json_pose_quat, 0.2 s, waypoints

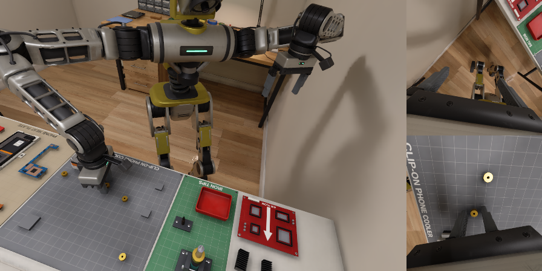R 374 -343 17, 0 0 -100, 95 -32 0, 32. L 319 231 261, 0 0 -100, -1 -100 0, 110. Base. Camera 741 -228 571, -64 31 -70, 32 94 13
{"right": {"position": [0.374, -0.343, 0.017], "rotation": [0.000, -0.812, -0.584, 0.001], "gripper": 0.032}, "left": {"position": [0.319, 0.231, 0.261], "rotation": [0.001, 1.000, -0.004, 0.000], "gripper": 0.110}, "base": [0.000, 0.000, 0.000]}

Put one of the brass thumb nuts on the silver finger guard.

{"right": {"position": [0.373, -0.343, 0.017], "gripper": 0.008}, "left": {"position": [0.319, 0.231, 0.260]}}
